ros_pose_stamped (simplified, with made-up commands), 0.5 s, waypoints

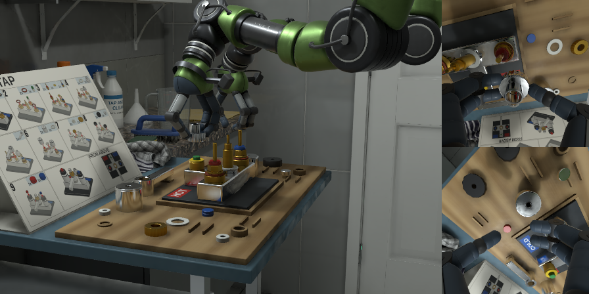R 530 -179 118, -3 0 -100, -84 53 2, 38, tips 0 -28 130, 12 27 131, -12 27 130. L 514 89 147, 0 0 -100, 29 96 0, 32, tips 0 25 129, 12 -25 130, -12 -25 130. Base. Camera 52 1174 379, 34 -92 -21, -94 -35 0
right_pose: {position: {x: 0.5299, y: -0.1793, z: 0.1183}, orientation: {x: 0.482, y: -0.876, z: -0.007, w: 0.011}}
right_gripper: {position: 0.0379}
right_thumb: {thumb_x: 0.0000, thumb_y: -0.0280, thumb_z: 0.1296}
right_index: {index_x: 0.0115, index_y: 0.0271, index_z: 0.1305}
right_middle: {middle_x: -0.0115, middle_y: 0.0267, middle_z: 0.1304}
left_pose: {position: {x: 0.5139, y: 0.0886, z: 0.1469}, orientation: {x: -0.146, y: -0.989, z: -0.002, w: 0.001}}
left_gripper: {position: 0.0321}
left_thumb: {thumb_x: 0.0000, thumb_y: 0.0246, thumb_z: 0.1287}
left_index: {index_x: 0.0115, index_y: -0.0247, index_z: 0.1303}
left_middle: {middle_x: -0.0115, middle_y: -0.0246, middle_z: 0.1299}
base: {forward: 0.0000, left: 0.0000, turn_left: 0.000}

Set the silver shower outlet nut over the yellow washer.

right_pose: {position: {x: 0.5482, y: -0.2395, z: 0.0910}, orientation: {x: 0.482, y: -0.876, z: -0.002, w: 0.001}}
right_gripper: {position: 0.0377}
right_thumb: {thumb_x: 0.0000, thumb_y: -0.0286, thumb_z: 0.1292}
right_index: {index_x: 0.0115, index_y: 0.0269, index_z: 0.1304}
right_middle: {middle_x: -0.0115, middle_y: 0.0264, middle_z: 0.1303}
left_pose: {position: {x: 0.5423, y: 0.0148, z: 0.1094}, orientation: {x: 0.060, y: -0.998, z: 0.001, w: 0.001}}
left_gripper: {position: 0.0174}
left_thumb: {thumb_x: 0.0000, thumb_y: 0.0205, thumb_z: 0.1266}
left_index: {index_x: 0.0115, index_y: -0.0212, index_z: 0.1290}
left_middle: {middle_x: -0.0115, middle_y: -0.0215, middle_z: 0.1284}
